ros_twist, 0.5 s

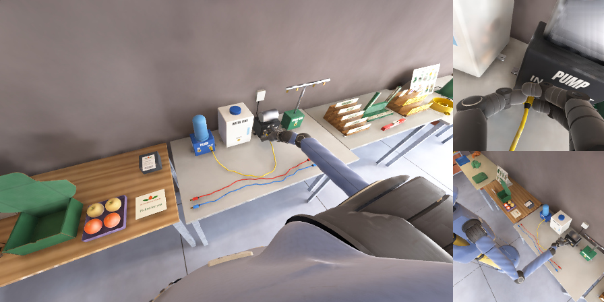R 813 -667 58, 79 -4 -61, 14 -96 25, 0, tips 0 -14 161, 15 -1 156, -15 17 161. Base. Head -24 49. Camera 124 -40 890, 60 -26 -76, -41 -91 0

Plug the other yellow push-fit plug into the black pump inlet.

twist: {linear: {x: 0.006, y: -0.002, z: 0.000}, angular: {x: 0.00, y: 0.00, z: 0.00}}
gripper: {position: 0.001}
thumb: {thumb_x: 0.000, thumb_y: 0.000, thumb_z: 0.000}
index: {index_x: 0.000, index_y: 0.000, index_z: 0.000}
middle: {middle_x: 0.000, middle_y: 0.000, middle_z: 0.000}
cmd_vel: {linear: {x: 0.000, y: 0.000}, angular: {z: 0.000}}
head: {pan: 0.00, tilt: 0.00}
